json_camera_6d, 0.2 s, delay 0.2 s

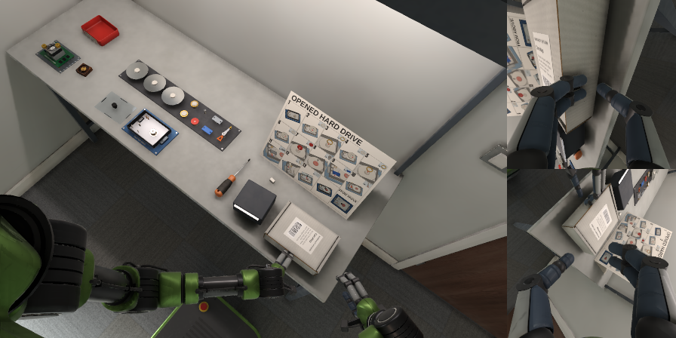R 262 338 940, -30 -33 90, -22 -89 -40, 50, tips 0 -34 145, 12 33 147, -12 33 147. L 105 308 1124, 41 -26 88, -43 79 43, 14, tips 0 16 145, 12 -15 146, -12 -14 146. Base. Camera 2034, 5 -42 -91
{"right": {"position": [0.262, 0.338, 0.940], "rotation": [-0.928, 0.318, -0.195, -0.221, -0.890, -0.399], "gripper": 0.050, "thumb": [0.000, -0.034, 0.145], "index": [0.012, 0.033, 0.147], "middle": [-0.012, 0.033, 0.147]}, "left": {"position": [0.105, 0.308, 1.124], "rotation": [0.804, 0.557, -0.211, -0.434, 0.790, 0.433], "gripper": 0.014, "thumb": [0.000, 0.016, 0.145], "index": [0.012, -0.015, 0.146], "middle": [-0.012, -0.014, 0.146]}, "base": [0.000, 0.000, 0.000]}

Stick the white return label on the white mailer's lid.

{"right": {"position": [0.262, 0.338, 0.941], "rotation": [-0.928, 0.319, -0.195, -0.222, -0.890, -0.399], "gripper": 0.050, "thumb": [0.000, -0.034, 0.145], "index": [0.012, 0.033, 0.146], "middle": [-0.012, 0.033, 0.147]}, "left": {"position": [0.080, 0.313, 1.081], "rotation": [0.788, 0.573, -0.226, -0.443, 0.783, 0.437], "gripper": 0.057, "thumb": [0.000, 0.034, 0.145], "index": [0.012, -0.033, 0.146], "middle": [-0.012, -0.046, 0.146]}, "base": [0.000, 0.000, 0.000]}
